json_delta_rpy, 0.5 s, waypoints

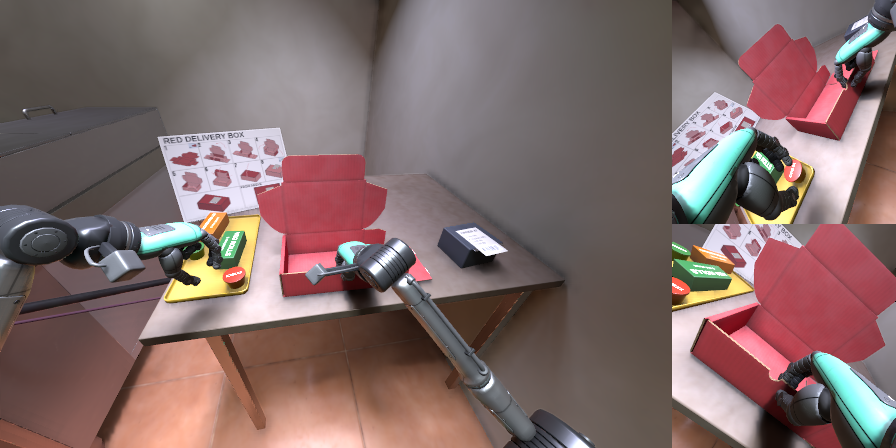R 513 -114 884, 18 1 -98, 98 5 18, 0, tips 19 52 120, 25 63 126, 7 62 124, -10 43 56, -22 42 51. L 501 171 964, 14 -10 -99, -81 56 -17, 27, tips 15 -26 124, 24 -67 125, 6 -67 125, -10 -40 66, -21 -39 59. Base. Head -10 26. Camera 160 -16 1286, 81 -16 -57, -18 -98 3

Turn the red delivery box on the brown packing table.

{"right": {"position": {"x": -9.1, "y": 49.9, "z": -0.5}, "rotation": {"roll": -0.1, "pitch": 0.0, "yaw": -21.7}, "thumb": {"thumb_x": 2.0, "thumb_y": 27.1, "thumb_z": -18.9}, "index": {"index_x": -4.0, "index_y": -21.3, "index_z": -8.4}, "middle": {"middle_x": -1.7, "middle_y": -16.2, "middle_z": -8.1}, "ring": {"ring_x": -0.2, "ring_y": -0.6, "ring_z": 0.5}, "little": {"little_x": 0.3, "little_y": 0.0, "little_z": 0.0}}, "left": {"position": {"x": 0.1, "y": 0.0, "z": -0.2}, "thumb": {"thumb_x": 0.4, "thumb_y": 0.6, "thumb_z": 0.2}, "index": {"index_x": 0.3, "index_y": -0.5, "index_z": -0.8}, "middle": {"middle_x": 0.0, "middle_y": -0.1, "middle_z": 0.0}, "ring": {"ring_x": -0.1, "ring_y": -0.4, "ring_z": 0.2}, "little": {"little_x": 0.1, "little_y": 0.4, "little_z": 0.3}}, "head": {"pan": 0.2, "tilt": 0.1}}
